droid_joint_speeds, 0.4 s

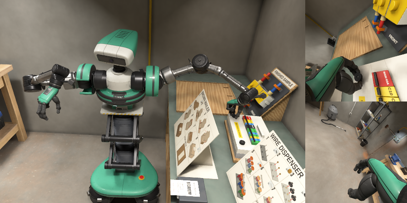R joints 89 76 -44 136 73 -114 80, 405 -294 207, 0 1 -100, 83 -56 0, 55, tips 15 12 124, 24 82 125, 6 82 125, -10 41 66, -21 39 60. L joints 17 119 -43 67 116 -105 152, 194 705 101, 1 -1 -100, 97 24 1, 24, tips 15 -27 125, 24 -67 126, 7 -66 126, -10 -40 66, -22 -39 59. Torso joints 188. Base. Camera 1343 206 826, -87 0 -49, -1 100 3

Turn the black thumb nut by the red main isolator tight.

[0.01, 0.00, 0.01, 0.00, 0.01, -0.01, 0.00, 0.43, 0.000, 0.000, 0.000, 0.000, 0.000, 0.000, 0.000, 0.000, 0.000, 0.000, 0.000, 0.000, 0.000, 0.000, 0.000, 0.37, 0.46, -0.40, 0.92, -0.50, 0.78, -0.91, 0.94, 0.004, -0.034, -0.010, -0.003, 0.021, -0.006, -0.002, 0.016, -0.007, 0.000, 0.000, -0.010, 0.002, 0.000, -0.006, -0.001, 0.000, 0.000, 0.000]
